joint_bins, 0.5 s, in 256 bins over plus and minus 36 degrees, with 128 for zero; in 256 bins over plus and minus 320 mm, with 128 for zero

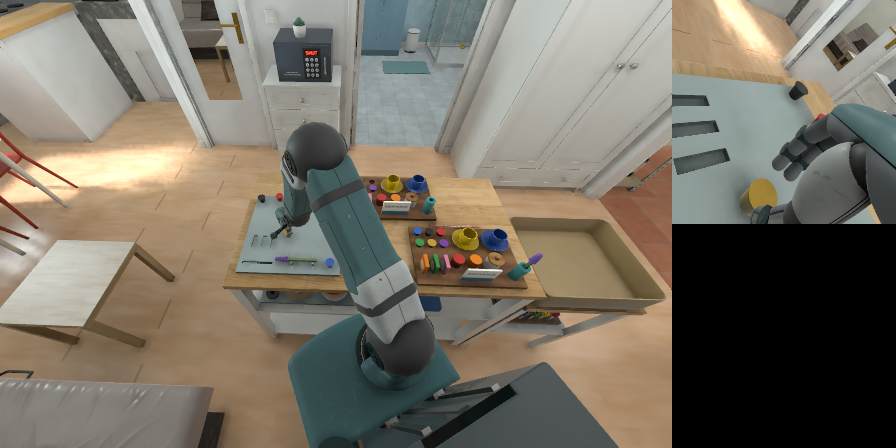R joints -7 47 113 -19 0, 607 87 867, 4 1 -100, 99 13 4, 37, tips 16 21 125, 21 73 126, 4 73 126. Torso joints 700. Base. Head -24 53. Camera 8 143 1644, 55 -24 -80, -40 -91 0

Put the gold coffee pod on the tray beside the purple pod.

128 141 123 120 128 99 128 128 128 128 128 128 128 128 128 128 128 128 128 128 128
